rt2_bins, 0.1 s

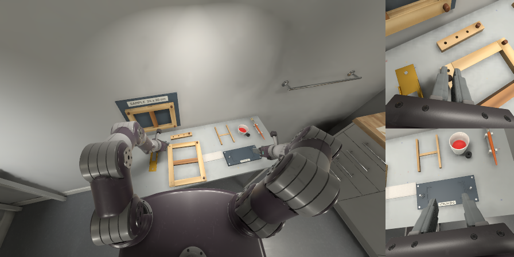R 397 -421 189, 54 11 -84, 19 -98 -1, 48. L 525 149 92, 53 -31 -79, -51 -86 0, 13. Base. Camera 15 -5 945, 59 -3 -80, -6 -100 0

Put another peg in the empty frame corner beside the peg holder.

0 128 128 128 128 128 128 126 125 129 122 128 128 128 255 128 128 128
